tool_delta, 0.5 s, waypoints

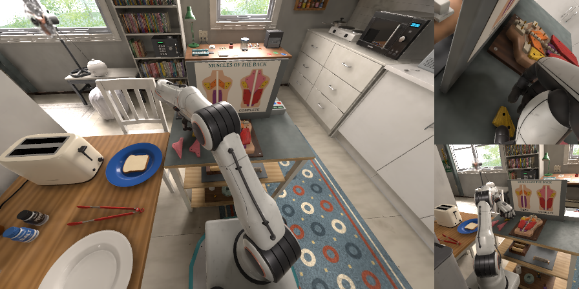R -124 596 632, -10 99 -1, 99 10 5, 29, tips 23 32 155, 23 101 157, 9 62 105, -14 57 94, -31 56 85. Base. Camera 1392, 0 75 66, 100 0 0

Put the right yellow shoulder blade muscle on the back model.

R500501514500500500499t500503500i500499500m500500500l500500500 B500500500
